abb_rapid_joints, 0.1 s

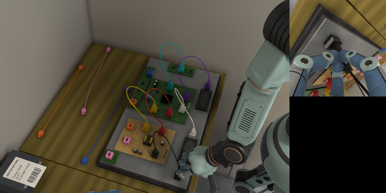R joints -46 28 141 60 -31 -24, 330 223 900, 52 -1 -85, 84 14 52, 0, tips 0 -6 145, 5 6 148, -7 4 148. Torso joints 305. Base. Camera 275 781 1907, 20 -62 -76, -95 -32 0
MoveAbsJ [-46.2,27.8,141.2,60.0,-30.6,-24.3], vmax, fine, tool0;
g_MoveTo 0.0;
Set_thumb [0.0,-5.7,145.3];
Set_index [4.9,6.4,147.9];
Set_middle [-7.1,3.8,147.8];
Set_torso [305.5];
Set_base [0.0,0.0,0.0];

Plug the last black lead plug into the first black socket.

MoveAbsJ [-45.7,27.1,140.9,61.1,-29.5,-26.1], vmax, fine, tool0;
Set_thumb [0.0,-3.2,143.7];
Set_index [-4.4,-2.4,141.9];
Set_middle [3.3,-2.0,142.3];
Set_base [0.0,-0.1,0.0];
